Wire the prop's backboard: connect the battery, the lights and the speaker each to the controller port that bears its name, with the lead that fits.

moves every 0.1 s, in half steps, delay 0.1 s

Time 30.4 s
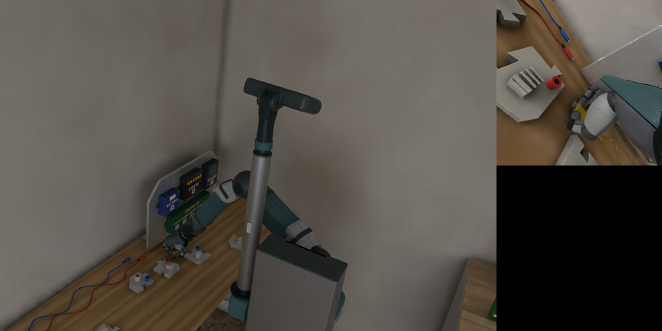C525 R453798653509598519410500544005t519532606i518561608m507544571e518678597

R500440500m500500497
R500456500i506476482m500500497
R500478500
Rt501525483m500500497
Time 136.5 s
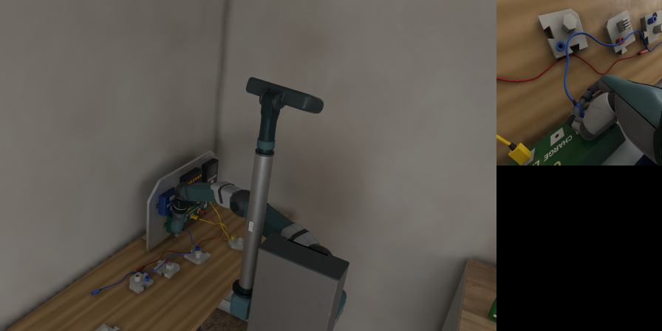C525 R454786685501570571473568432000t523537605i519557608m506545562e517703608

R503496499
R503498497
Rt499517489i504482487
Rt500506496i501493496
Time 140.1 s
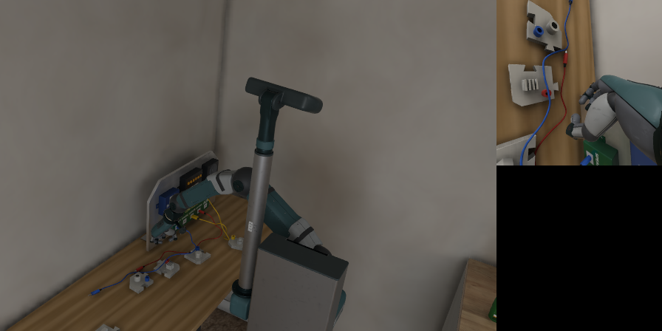C525 R444780647525590536404528497014t517527607i517567608m506544574e517672591

R462506461481550527500
R464510461479548527500
R464516461479546527500
R464522463478546529500
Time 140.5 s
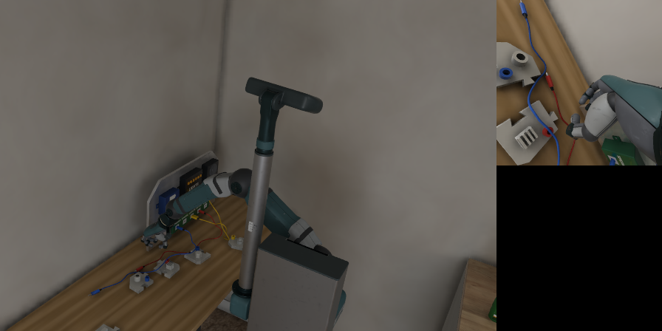C525 R435782638516598514405511529014t517527607i517567608m506544574e515673588

R467524464479544527500
R471526467477538524500
R477522474483530520500
R483516480487522515500
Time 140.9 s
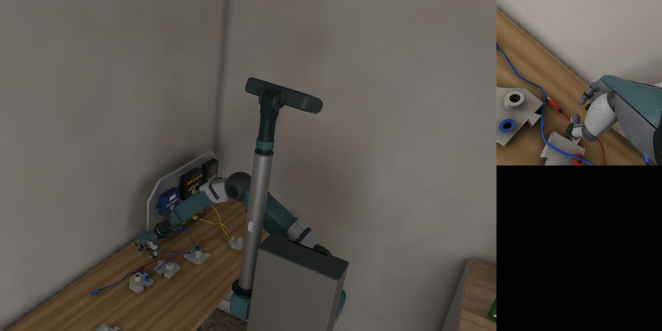C525 R428787630499600496417501555014t517527607i517567608m506544574e512675586

R491508489493512508500
hold
hold
hold
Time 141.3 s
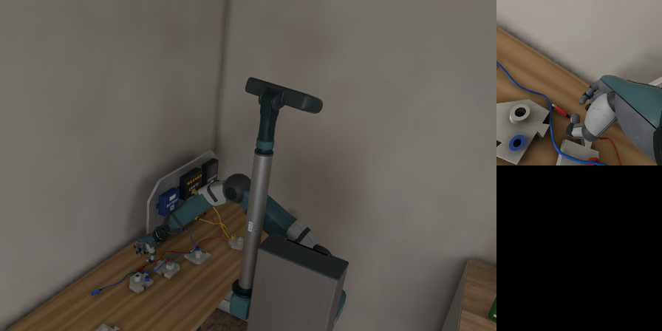C525 R426789628493599492421500561014t517527607i517567608m506544574e511677585

R496516492497502501500
R490534486495504503500
R490544486
R492542491497502501500
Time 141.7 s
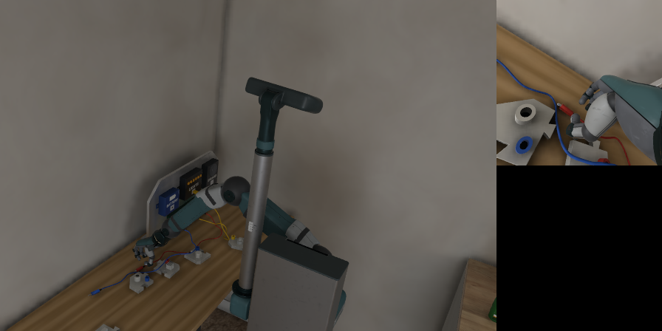C525 R425793626492599490422500563014t517527607i517567608m506544574e509679585

R497534495
R499526497
hold
R500504500
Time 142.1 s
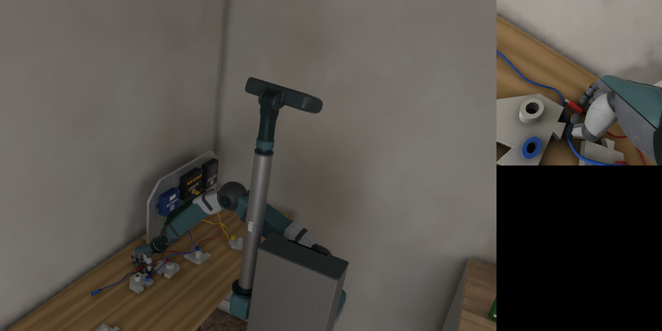C525 R424800626492599489423501563014t517527607i517567608m506544574e507685586

hold
Rt500505500i500495500
hold
Ri500495500
Ri500495500
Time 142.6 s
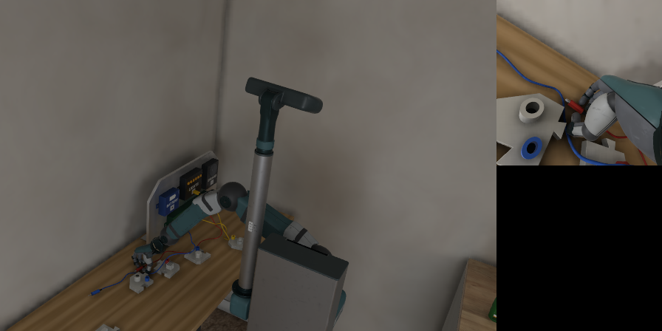C525 R424800626492599489423500563009t517530607i518564608m506544574e507685586

Ri500495500
Rt500502500i500495500
Rt500503500i500495500
Rt500504500i500495500
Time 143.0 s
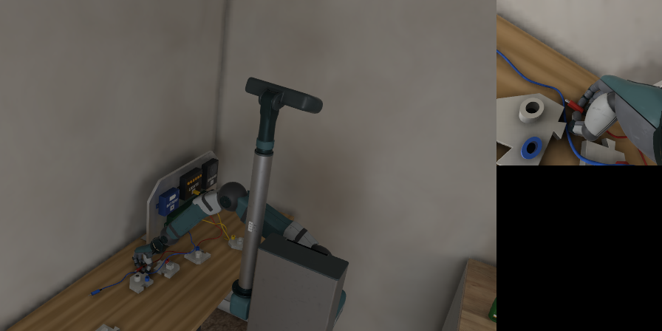C525 R424800626492599489423500563004t517532607i518559608m506544574e507685586

Rt501503498i501496498
Rt502513492i503488491m500500497
Rt503521485i505480484
Rt503523485i505479484m500500497
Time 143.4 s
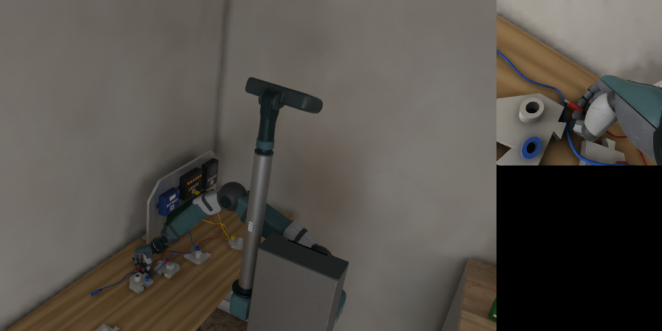C525 R424800626492599489423501563000t518534606i519556607m506543573e507685586

R500484500t503523486i505478484m500500497
R500460500m500500497
R500444500m500500497
R500442500m500500497
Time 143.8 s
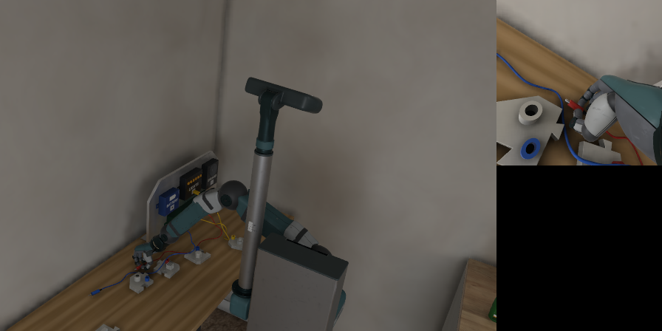C525 R424797626492599489423500563000t518536605i519556607m506544569e508683586

R502456501
R500478500m500500497
hold
hold
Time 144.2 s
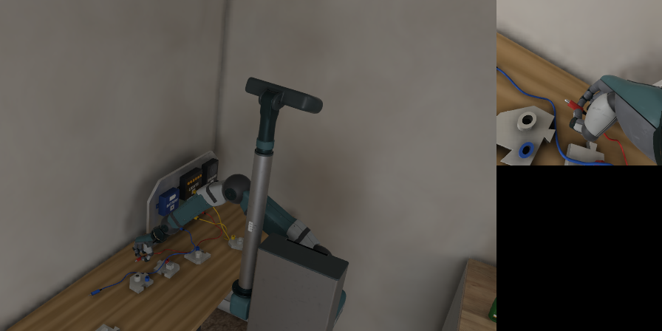C525 R424788626492599489423500563000t518536605i519556607m506544566e510677584

Ri505477482m500501498
R509494505496506501500
R522486516490516499500
R538474527484526499500
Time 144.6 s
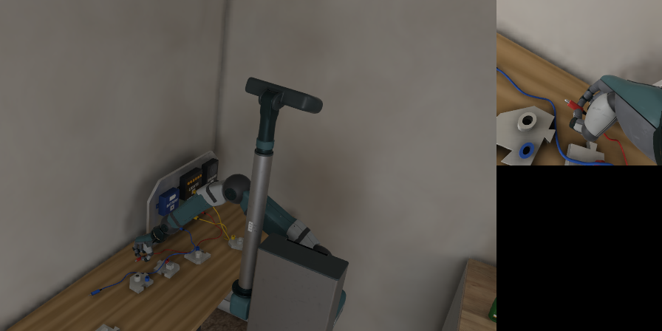C525 R424787626492599488424501565000t518536605i519556607m506545563e510676584

R549466537478536497500
R557462544474542496500
R562460547474546496500
R564458550474548496500
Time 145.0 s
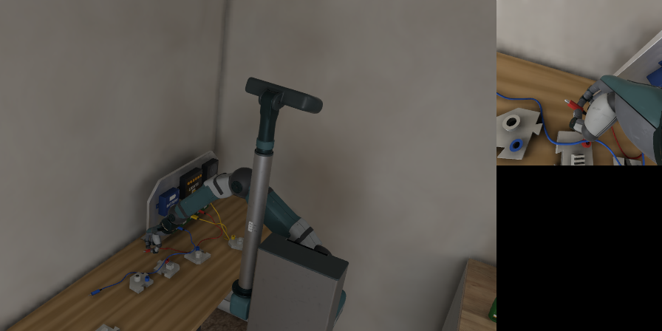C525 R434781632489596476442513580000t518536605i519556607m506545563e516670587

R562456549474550496500
R559458551476550496500
R557460552476550496500
R554458553477550495500
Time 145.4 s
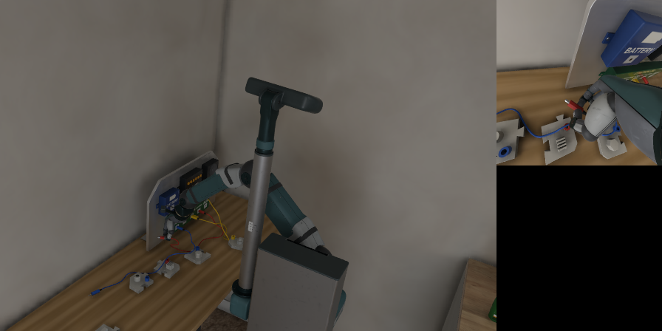C525 R446772642479591464474531592000t518536605i519556607m506545563e524664590

R552458555478550495500
R549458556478550495500
R547458555478550495500
R539462555481548494500
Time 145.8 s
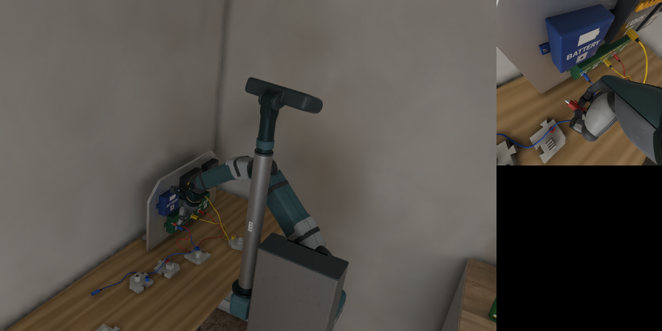C525 R457762653467585459510546588000t518536605i519556607m506545563e529662594

R521468557483544494500
R500480551489532496500
R480496536494516498500
R470506522
